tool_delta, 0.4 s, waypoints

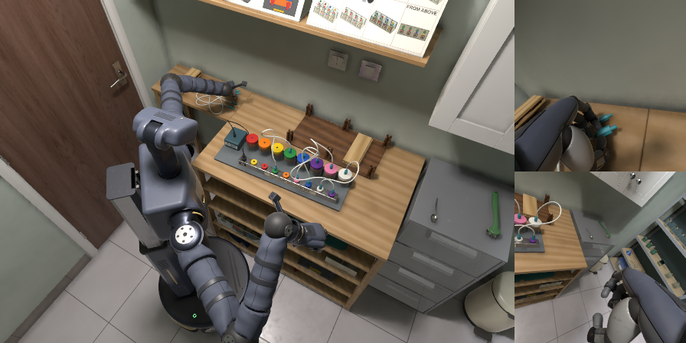R 130 976 426, 0 100 0, 97 0 25, 15, tips 17 26 106, 17 68 108, 6 43 74, -10 40 66, -21 39 59. L -159 1323 1489, 22 95 22, 21 17 -96, 1, tips 18 -35 106, 19 -58 108, 7 -44 69, -10 -40 61, -21 -40 55. Base. Camera 2204, -2 81 58, 100 3 0

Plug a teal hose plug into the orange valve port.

R499499500500500500499t500500500i500500500m499500500r500500500l500500500 L503495424498530490499t501491496i502510495m500500495r500499497l500499497 B500500500
